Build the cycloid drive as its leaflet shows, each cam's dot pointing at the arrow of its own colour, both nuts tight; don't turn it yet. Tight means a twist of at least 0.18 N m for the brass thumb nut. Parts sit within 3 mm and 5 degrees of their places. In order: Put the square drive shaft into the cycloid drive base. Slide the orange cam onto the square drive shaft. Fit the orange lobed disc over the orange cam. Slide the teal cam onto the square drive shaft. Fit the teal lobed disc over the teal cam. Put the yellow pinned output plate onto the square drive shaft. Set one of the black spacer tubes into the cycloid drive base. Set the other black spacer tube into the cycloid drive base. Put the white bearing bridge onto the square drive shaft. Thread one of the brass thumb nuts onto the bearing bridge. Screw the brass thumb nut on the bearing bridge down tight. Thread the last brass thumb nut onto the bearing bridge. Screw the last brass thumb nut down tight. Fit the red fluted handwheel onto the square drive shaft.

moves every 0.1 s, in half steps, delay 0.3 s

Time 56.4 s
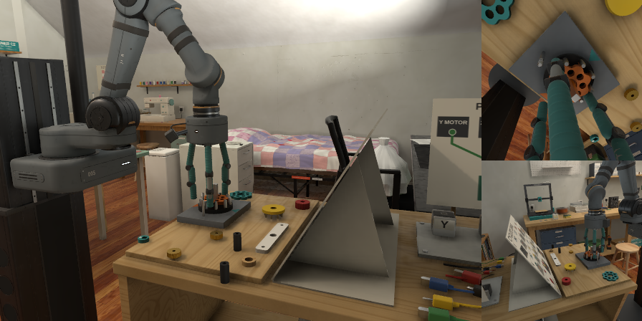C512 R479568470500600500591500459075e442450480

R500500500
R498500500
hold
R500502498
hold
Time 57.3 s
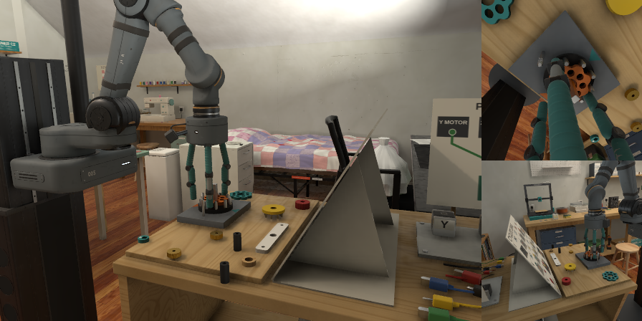C512 R479568469499600500591501459075e442450480

hold
R498502500
R498502498
hold
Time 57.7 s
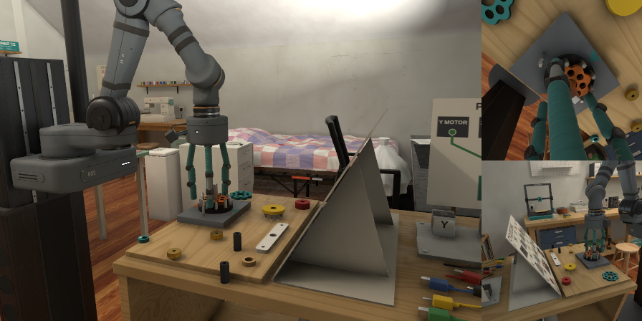C512 R479568470500600500591500459075e442450480

hold
R502500500
hold
hold
R500500500
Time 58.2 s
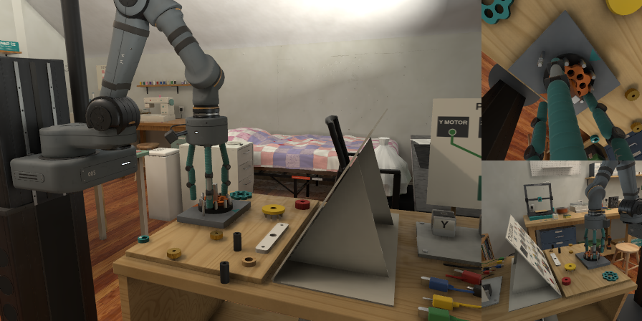C512 R479569469500600500591501459075e442450479

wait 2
R500504500
R500506500
R500506500
R500506500
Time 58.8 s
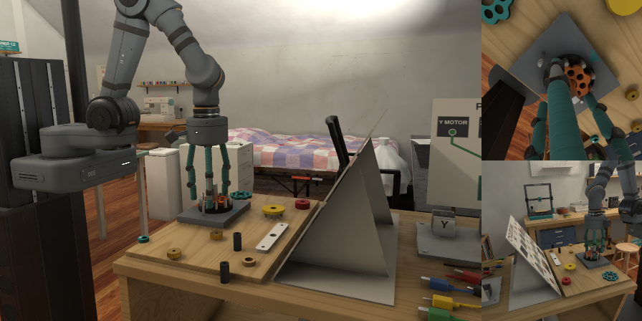C512 R479569469500600500591500459075e442451479

hold
hold
R500502500500500500510
R500502500500500500505
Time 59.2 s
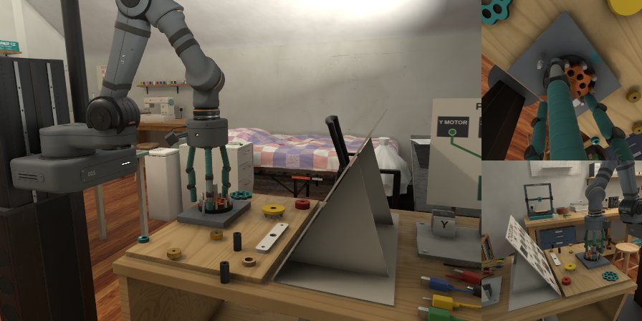C512 R479570470500600500591500459075e443451479

hold
hold
hold
hold
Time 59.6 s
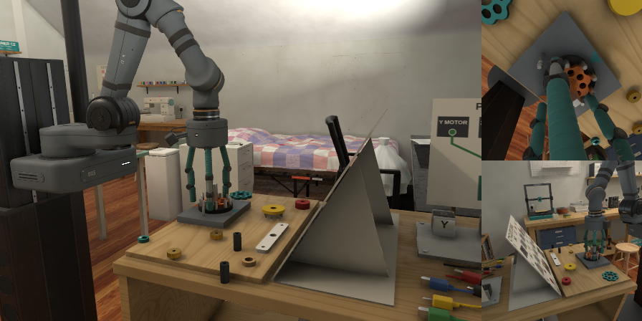C512 R479570470500600500591500459080e443451479

R500492500
R500480500
R500466500
R498454500
R496448496
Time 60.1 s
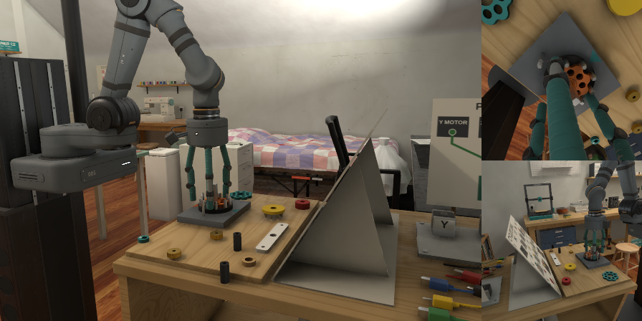C512 R479568470500600500591500459080e442450480

R491450489500500500489
R480456475500496500500
R465464457500494502476
R452484442500494502500
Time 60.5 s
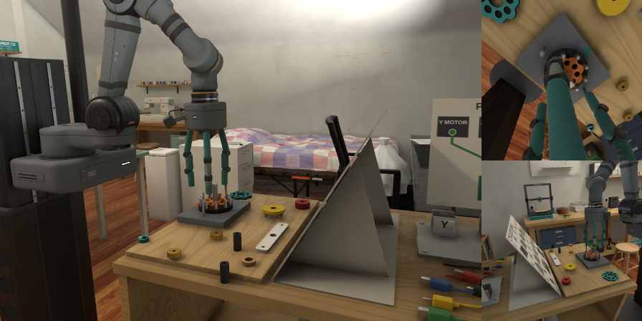C512 R478557469500600500591500459079e433448481

R445508432500492500476e470498476
R441526428500492500500
R439536426500492502486
R437542425500492502500
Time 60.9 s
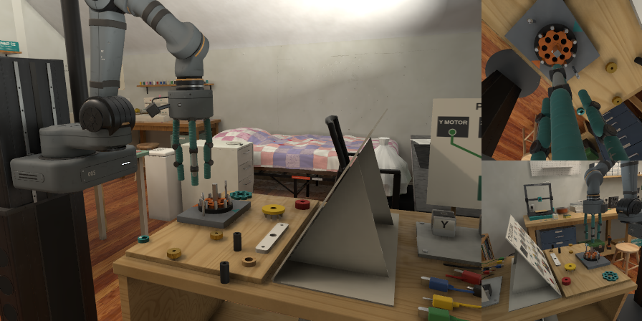C512 R469553457500600500593500464049e424447477

R439544427498492500500
R446542436498494500500
R456538447498494500500
R469530462
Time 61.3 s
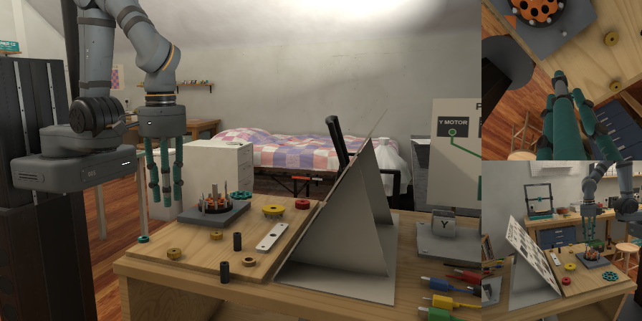C512 R455563440500600500595500470035e421447466

R482518477498498500500
R491508491
hold
hold
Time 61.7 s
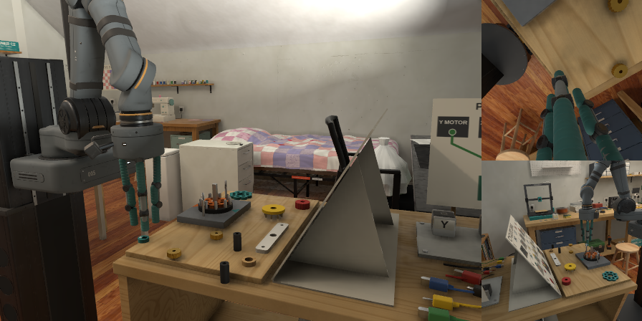C512 R448569431500600500596500473035e422449457

hold
R500504498
R500508500
R500514500
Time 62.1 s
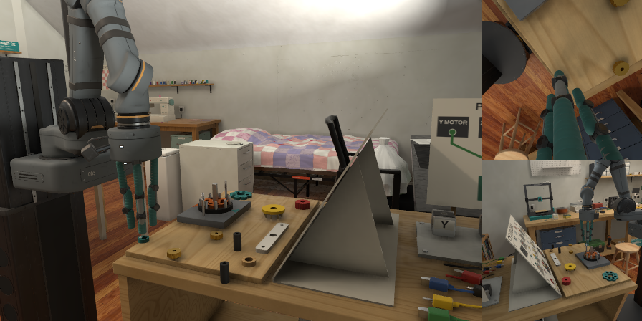C512 R447569431500600500596500473035e422449457

R500518500500498500500
R500520500
R500520500
R500516500
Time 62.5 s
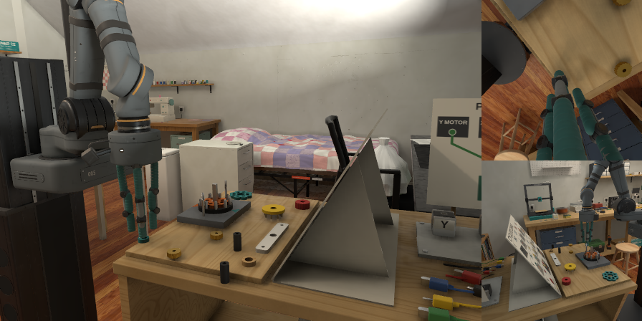C512 R447572431500600500597500474035e424450455

R500510500
hold
hold
hold
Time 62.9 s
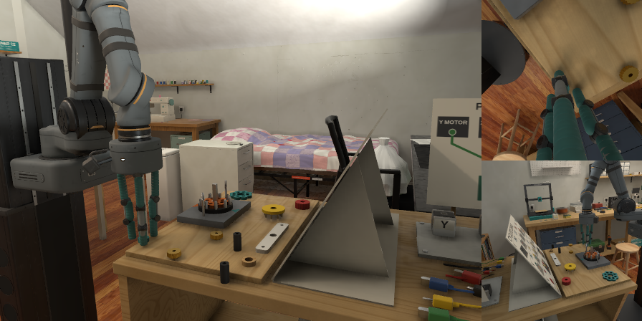C512 R447576431500600500597500474035e426451452

R500500500500500500484
hold
hold
hold
hold
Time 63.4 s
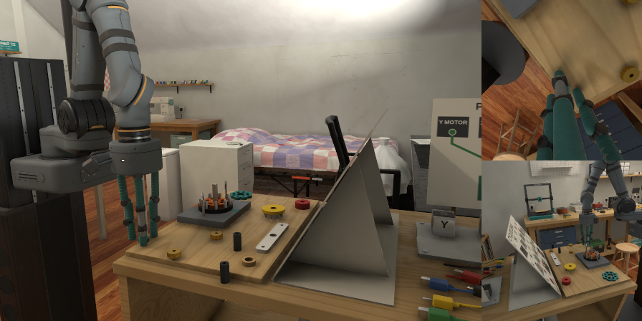C512 R447576431500600500597500474031e426451452

hold
R500500500500500500495
hold
hold
hold
